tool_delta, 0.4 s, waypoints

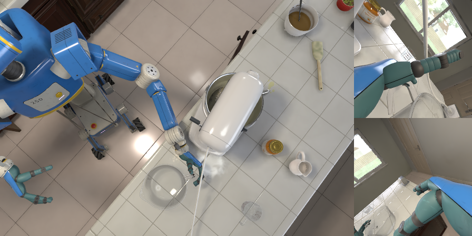R -461 902 -93, 92 40 4, -5 21 -98, 96, tips 15 -12 123, 21 106 124, 4 106 125. L 58 1120 -109, -15 1 -99, -96 -25 14, 43, tips 114 -9 69, 21 -61 118, 4 -73 125. Base. Camera 1229, 0 99 16, 100 0 0

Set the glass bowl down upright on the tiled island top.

R500500500 L529521467496499500503t500499500i500492505m500500500 B500500500
